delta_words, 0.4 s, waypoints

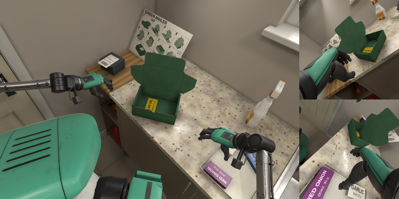R 306 703 347, 3 100 6, -70 -2 72, 96, tips 15 -17 120, 21 111 121, 4 111 122, -12 112 119, -28 107 100. L -171 630 579, 29 93 24, -74 38 -55, 37, tips 15 -21 124, 21 -73 126, 3 -72 126, -13 -73 121, -27 -76 110. Base. Camera 1708, 4 76 65, 100 -5 0

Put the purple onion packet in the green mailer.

R right 18 down 35 near 88 tipnear 1 ccw 2t500501500l499503498 L right 0t500501501i500500500m500500500r500500500l500500500 B500500500
